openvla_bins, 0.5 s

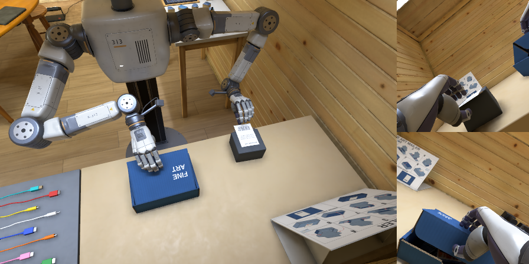R -144 105 811, 28 78 57, 27 50 -82, 44, tips 15 15 124, 21 73 125, 4 76 125, -13 75 121, -28 72 109. L 188 -49 1001, 17 98 -11, -12 13 98, 32, tips 15 -23 124, 21 -70 125, 4 -71 125, -12 -71 122, -28 -73 109. Base. Camera 1646, 2 -60 -80

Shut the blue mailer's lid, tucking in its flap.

126 127 141 125 115 148 139 128 117 129 128 132 128 128 134 129 128 132 128 128 132 128 128 128 128 128 128 128 86 128 128 128 128 128 128 128 128 128 128 128 128 128 128 128 128 128 128
